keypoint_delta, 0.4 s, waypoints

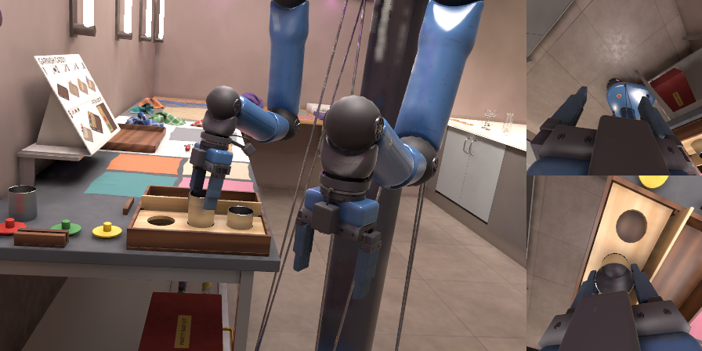R -105 336 987, -13 99 -10, -61 0 79, 59. L 129 302 607, 0 100 0, -74 0 67, 94. Base. Camera 1286, 3 26 97, 99 -10 0

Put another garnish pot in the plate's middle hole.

R500511500496499504503499495 L500500500 B500500500
